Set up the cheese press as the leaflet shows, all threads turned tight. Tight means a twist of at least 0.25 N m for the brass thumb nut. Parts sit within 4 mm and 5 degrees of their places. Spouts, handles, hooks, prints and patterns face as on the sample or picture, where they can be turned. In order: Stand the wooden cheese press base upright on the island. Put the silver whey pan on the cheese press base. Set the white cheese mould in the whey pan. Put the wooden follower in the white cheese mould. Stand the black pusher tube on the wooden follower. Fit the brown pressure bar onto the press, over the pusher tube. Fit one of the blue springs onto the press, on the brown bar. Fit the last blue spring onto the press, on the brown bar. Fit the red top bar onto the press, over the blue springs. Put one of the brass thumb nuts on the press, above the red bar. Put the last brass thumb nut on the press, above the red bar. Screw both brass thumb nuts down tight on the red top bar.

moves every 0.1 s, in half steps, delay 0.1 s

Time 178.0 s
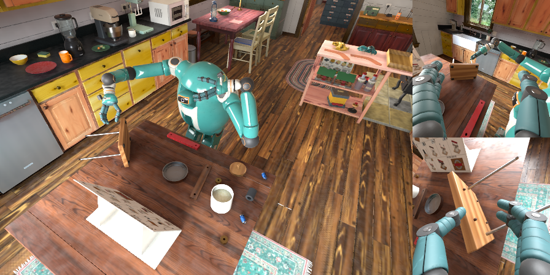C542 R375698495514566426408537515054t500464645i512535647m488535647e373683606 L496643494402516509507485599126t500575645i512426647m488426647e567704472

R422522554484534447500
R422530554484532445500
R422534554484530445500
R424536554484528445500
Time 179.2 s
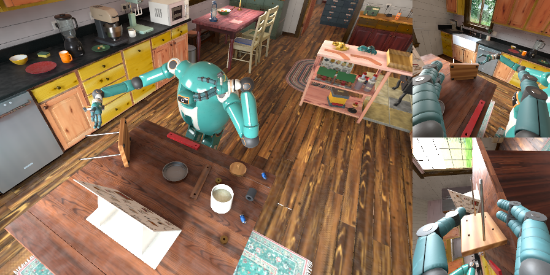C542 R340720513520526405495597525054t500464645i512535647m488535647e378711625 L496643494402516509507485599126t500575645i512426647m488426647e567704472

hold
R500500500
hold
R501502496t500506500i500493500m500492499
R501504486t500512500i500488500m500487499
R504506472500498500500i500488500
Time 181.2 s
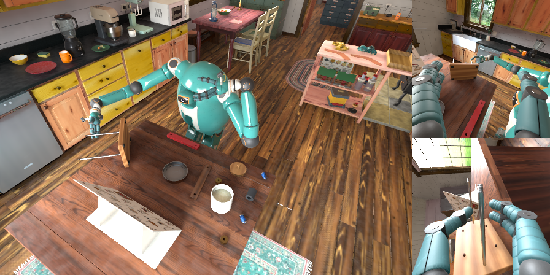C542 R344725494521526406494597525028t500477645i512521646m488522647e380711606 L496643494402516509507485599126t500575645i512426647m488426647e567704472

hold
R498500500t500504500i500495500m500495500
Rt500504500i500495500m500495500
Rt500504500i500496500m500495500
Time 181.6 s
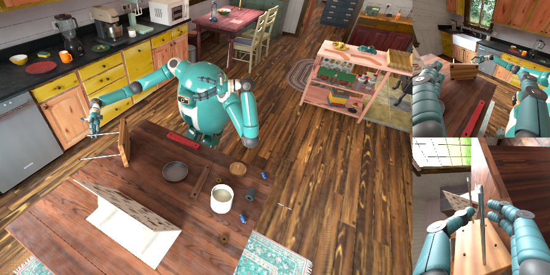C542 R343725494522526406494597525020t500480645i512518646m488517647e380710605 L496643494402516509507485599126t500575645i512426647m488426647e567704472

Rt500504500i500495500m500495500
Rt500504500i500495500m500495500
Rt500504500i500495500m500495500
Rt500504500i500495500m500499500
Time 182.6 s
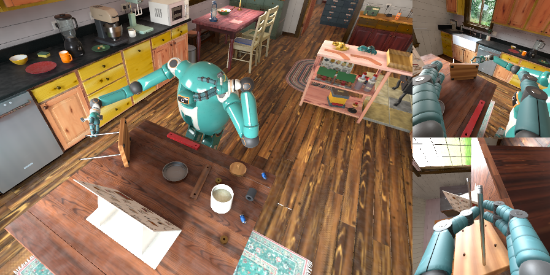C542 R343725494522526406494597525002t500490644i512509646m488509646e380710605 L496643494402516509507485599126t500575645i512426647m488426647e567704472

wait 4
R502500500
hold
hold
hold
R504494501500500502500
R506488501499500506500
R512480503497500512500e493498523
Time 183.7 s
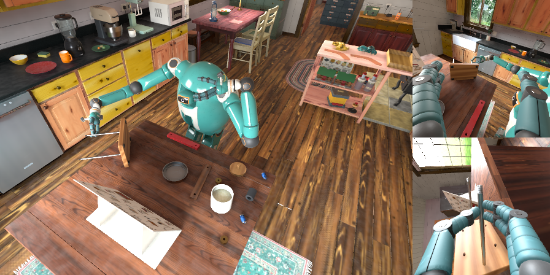C542 R343724495522526406493597525002t500490644i512509646m488509646e380710606 L496643494402516509507485599126t500575645i512426647m488426647e567704472

R518470504496500518500e490498533
R523458505494500525500e489498539
R529454507493500529500
R537450509491500531500
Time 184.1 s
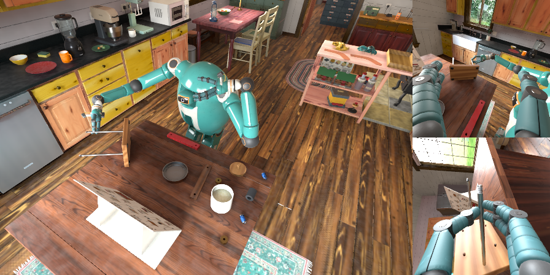C542 R347718495518526405480595522002t500490644i512509646m488509646e379710612 L496643494402516509507485599126t500575645i512426647m488426647e567704472

R539452509491498531500
R541456510493498531500
R543460510492500533500
R545462510492500533500
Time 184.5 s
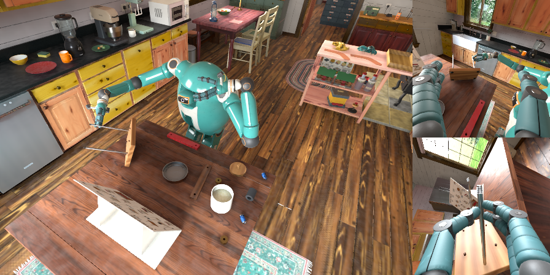C542 R356707497512524404455588516002t500490644i512509646m488509646e376708623 L496643494402516509507485599126t500575645i512426647m488426647e567704472

R549466511493500531500
R549470511493498531500
R551472512493498531500
R553478512493500531500
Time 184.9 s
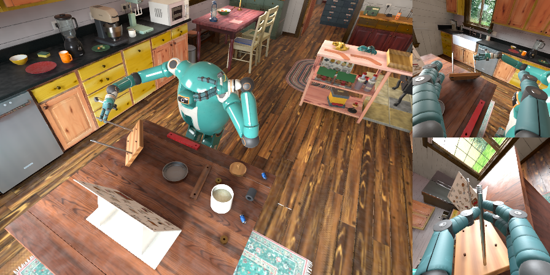C542 R366700500507521402437577512002t500490644i512509646m488509646e375704629 L496643494402516509507485599126t500575645i512426647m488426647e567704472

R555482513493500531500
R556486513493500531500
R555492513493500531500
R555496513493500531500
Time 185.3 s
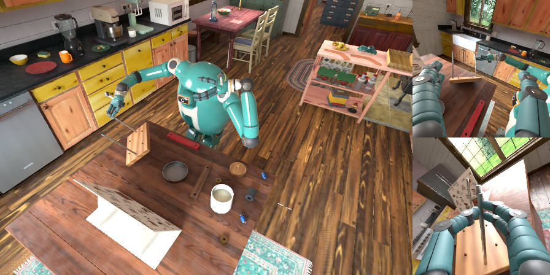C542 R378695503503516401420560508002t500490644i512508646m488509646e375705633 L496643494402516509507485599126t500575645i512426647m488426647e567704472

R553498512493500529500
R553500512495500532500e515534499
R555504513495502532500e517534498
R555506513493502531500
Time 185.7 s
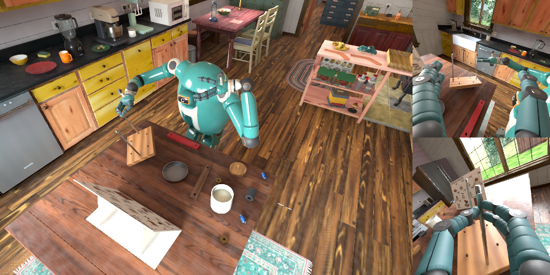C542 R391693506500510401408539504002t500490644i512508646m488509646e379713633 L496643494402516509507485599126t500575645i512426647m488426647e567704472

R551508512493500529500
R549508509494500527500
R546506507494500525500t500527483i500477487m500470483
R544508506495500521500t500525485m500467481
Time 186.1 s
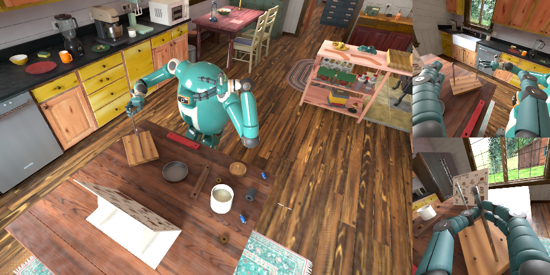C542 R402695509497505400402517504002t500492643i512508646m488513648e383721633 L496643494402516509507485599126t500575645i512426647m488426647e567704472

R536508504496500518500
R531508501497500514500i500475486m500470483
R523508497497500512500
R515508495498498508500
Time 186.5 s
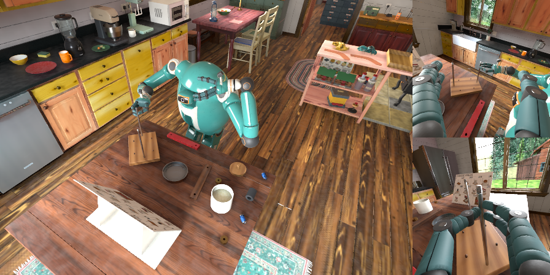C542 R411696511496500400400502504001t500491643i512509646m488510647e387727633 L496642494402516509507485599126t500575645i512426647m488426647e567704472

R512506494499498504500
R506506493
hold
hold
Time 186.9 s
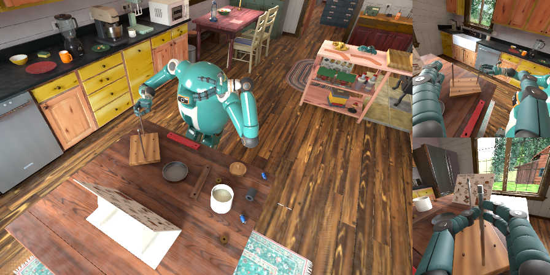C542 R412696512497499400400499503001t500491643i512509646m488509646e388728633 L496643494402516509507485599126t500575645i512426647m488426647e567704472

hold
R500500500500500500500
R500500500
hold
hold
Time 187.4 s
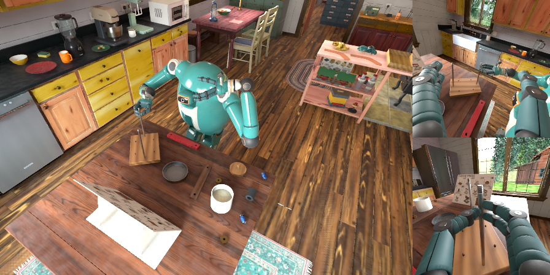C542 R413696511497499400400499503001t500491643i512509646m488509646e388729633 L496643494402516509507485599126t500575645i512426647m488426647e567704472

Rt500523487i500478488m500477487 L496510493499500494500
Rt500510496i500490496m500490496 L490524483499500487500
Rt500499500i500501500m500501500 L482544471497500479500
Rt500498500i500502500m500502500 L477560460495500470500
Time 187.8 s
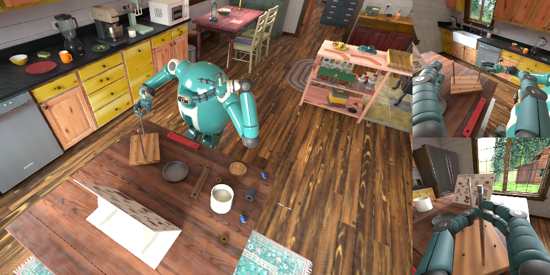C542 R413696512497499400400499503002t500490644i512509646m488509646e388729633 L495645493403521509506485599126t500575645i512426647m488426647e568704472

Rt500498500i500503500m500503500 L471572450492500463500
R500500500t500497500i500503500m500503500 L468580445491500459500
R500500510502500500500t500488501i500512500m500512500 L468584445493502457500
R498498526t500482501i500515500m500516500 L465584447493502457500
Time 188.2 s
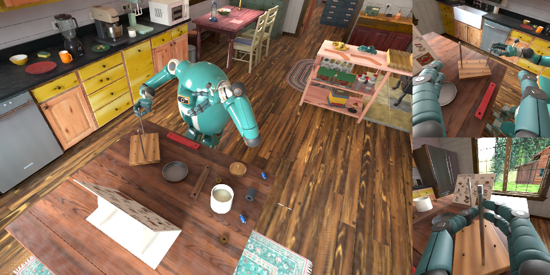C542 R413696512497499400400499503010t500486644i512513647m488513647e388728634 L488664481414550508504490599126t500575645i512426647m488426647e571701472

R496490552t500487501i500513500 L465582447492500457500
R490478570 L466582445492500457500
R462462547 L466584445493502457500
R433448513 L466584445493502457500e464468479
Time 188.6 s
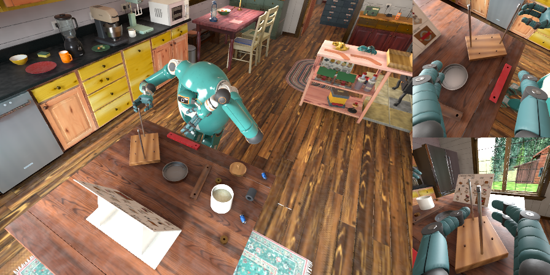C542 R412694522497500400400499503038t500472645i512527647m488527647e387725643 L482680471431572507503493600126t500575645i512426647m488426647e570694470

R419440496 L464586444493502457500e450474476
R418438491 L461586446493502457500e446468477
R418438491 L463586446493502457500e441466478
R419438494 L467582447493502459500e433474480
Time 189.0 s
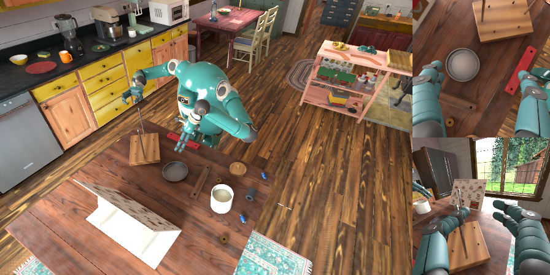C542 R396682523497500400400499503040t500471646i512528647m488528647e379706650 L474700459459591505504497600126t500575645i512426647m488426647e560688465

R423446494 L470582454495502462500e430484484
R432446494 L474572461496502466500e435492489
R448458496 L483556476497500479500
R468476497 L492540490498500491500
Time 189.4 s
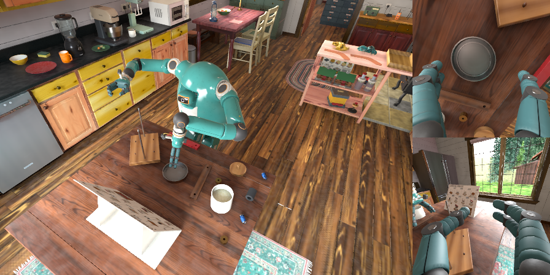C542 R379669521497500400400499503040t500471646i512528647m488528647e375686653 L468717448487599502506499600126t500575645i512426647m488426647e545683462

R486488499 L499520498499500498500
hold
hold
hold
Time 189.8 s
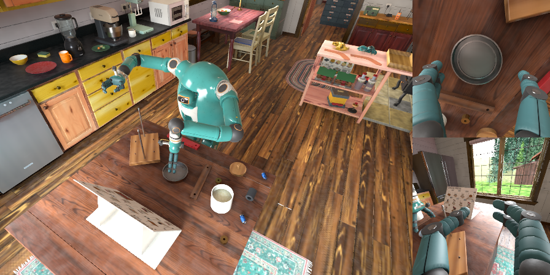C542 R375666521497500400400499503040t500471646i512528647m488528647e375679653 L468723447491600501505500600126t500575645i512426647m488426647e543685462

hold
hold
Lt500505498i500495498m500495498
Lt500514492i500486493m500486493
Lt500522484i500477486m500477486
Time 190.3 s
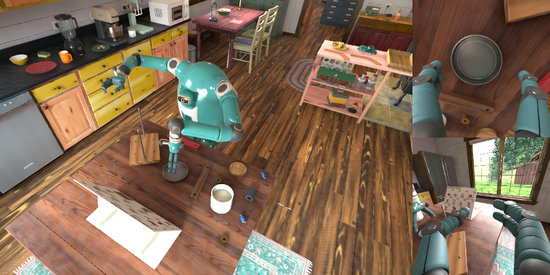C542 R375666521497500400400499503040t500471646i512528647m488528647e375679653 L467723447491600501505500600126t500578644i512424646m488424646e543685462

Lt500521482i500477484m500477484
Lt500515487i500484488m500484488
hold
hold
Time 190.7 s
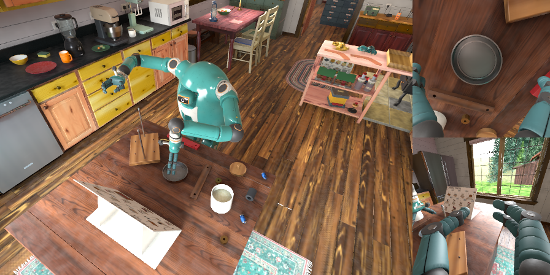C542 R375666521497500400400499503040t500471646i512528647m488528647e375679653 L467723447491600501505500600126t500600627i512400630m488400630e543685462

hold
L499512496t500496504i500504503m500504503
L500526492t500488510i500513508m500513508
L500540490t500488510
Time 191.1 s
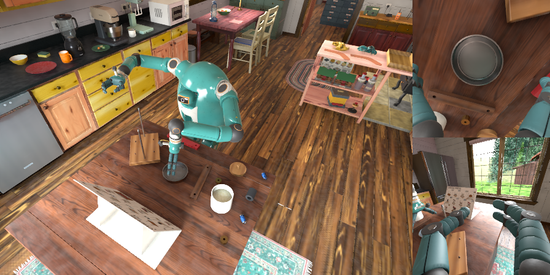C542 R375666521497500400400499503040t500471646i512528647m488528647e375679653 L467724446491600501505500600126t500600628i512400630m488400630e543685462

L501550488i500511507m500511507
L500552490t500494504i500503501m500503501
L501550496t500497502i500503502m500503502
L500542498t500490505i500508504m500508504
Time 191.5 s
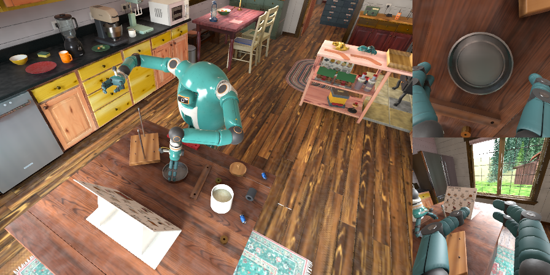C542 R375666521497500400400499503040t500471646i512528647m488528647e375679653 L467735444491600501505500600126t500589637i512412638m488412638e544690463

L498536500t500498501i500502501m500502501
L498528500t500490505i500508504m500508504
L500522500t500501500i500499500m500499500
L500512500t500494503i500506503m500506503
